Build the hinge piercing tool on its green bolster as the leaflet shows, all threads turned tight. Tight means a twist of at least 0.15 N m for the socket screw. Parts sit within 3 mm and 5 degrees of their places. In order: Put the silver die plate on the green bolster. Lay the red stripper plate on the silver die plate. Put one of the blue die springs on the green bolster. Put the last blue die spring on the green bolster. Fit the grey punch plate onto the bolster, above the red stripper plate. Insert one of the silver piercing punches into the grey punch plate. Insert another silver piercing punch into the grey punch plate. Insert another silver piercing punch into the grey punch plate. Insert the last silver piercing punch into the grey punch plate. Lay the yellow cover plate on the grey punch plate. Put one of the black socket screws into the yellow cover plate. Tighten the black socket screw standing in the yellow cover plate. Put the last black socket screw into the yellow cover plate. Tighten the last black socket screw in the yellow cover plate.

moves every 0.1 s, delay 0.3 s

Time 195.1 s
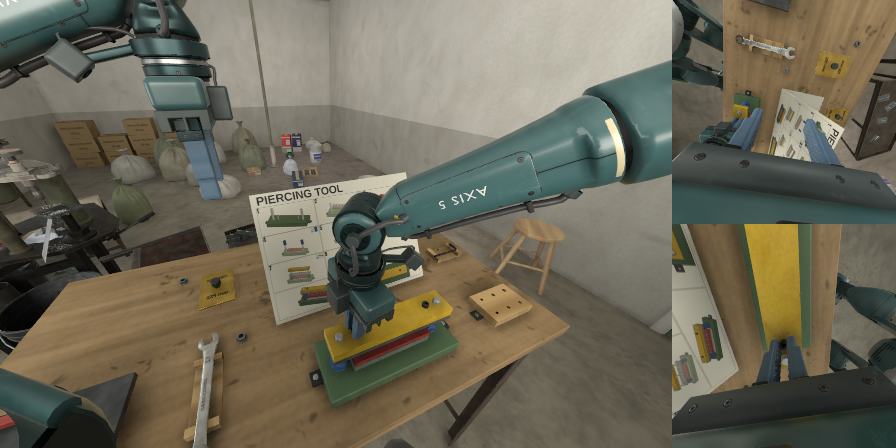C531 R509591310500600501534501406010e566496281 L457532327500600500463500593058e396506293

R499498500500474500510
R499496500499449500506
R499495500499439500500
R499495500500438500500
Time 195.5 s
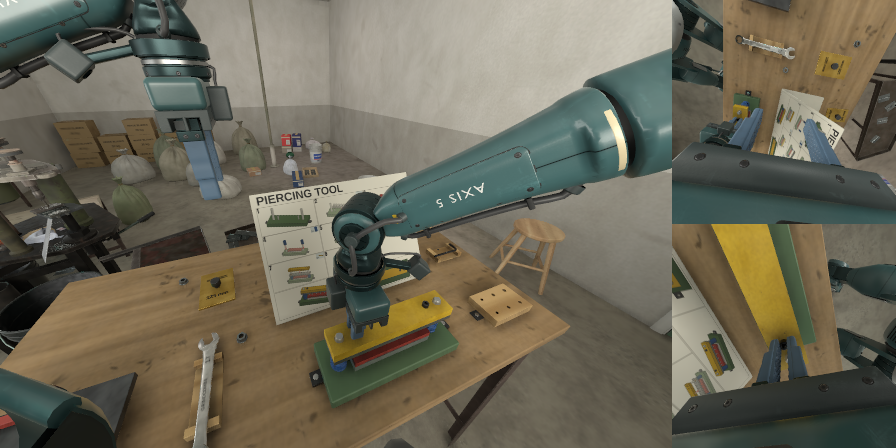C531 R509591310500600501541500409010e567496281 L457532327500600500463500593058e396506293

R499495500500438501500
R499496500500439501500
R500497500500440500500e510513505
R501501500500439500500
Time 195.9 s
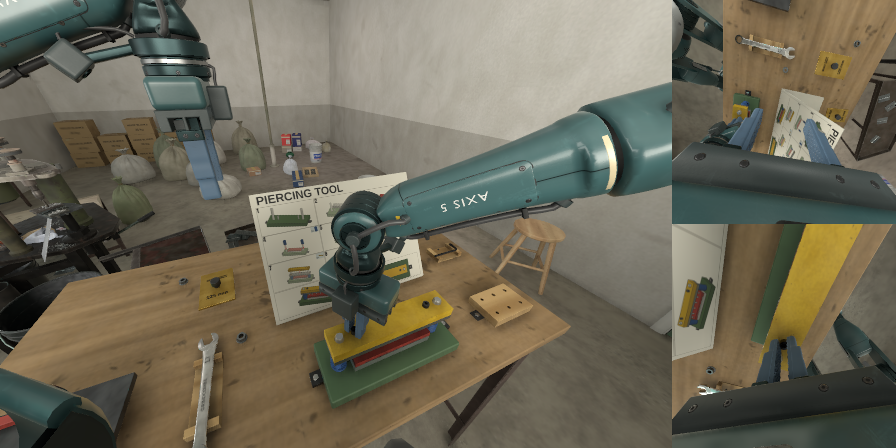C532 R509591309501600500593499464010e573504286 L457532326500600500463500593058e396506293

R501501500500439500500
R501501500500439500500
R500500500500439500500
R500500500499440500500e504512504
